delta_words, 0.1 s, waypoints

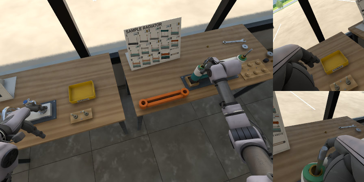R 419 694 499, -36 91 19, 57 6 82, 30, tips 15 15 109, 24 77 110, 5 44 74, -11 40 65, -27 38 59. L -382 538 123, 19 98 6, 30 0 -95, 96, tips 15 12 123, 26 -105 124, 5 -106 125, -16 -106 122, -40 -102 103. Base. Head -17 64. Camera 874, 0 90 44, 100 0 0

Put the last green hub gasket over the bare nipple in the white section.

R up 7 ccw 1 tipright 1 open 1t500500500i500501500m500500500r500500500l500500500 L right 0 tipaway 0 B500501500 E505500
